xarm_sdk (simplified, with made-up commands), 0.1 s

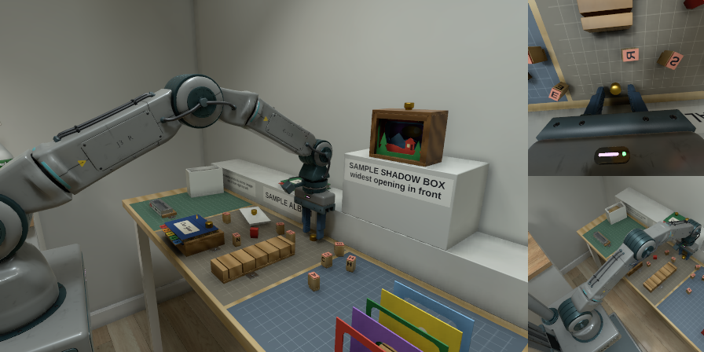R 727 18 27, 1 1 -100, -9 100 1, 42. Base. Camera 198 -605 408, 50 83 -26, 86 -52 -2
arm.set_servo_cartesian([727.5, 18.2, 26.9, 179.6, 0.4, -174.9])
arm.set_gripper_position(325)
base.move(0.0, 0.0, 0.0)

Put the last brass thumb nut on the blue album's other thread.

arm.set_servo_cartesian([726.6, 18.3, 15.8, 179.6, 0.4, -175.0])
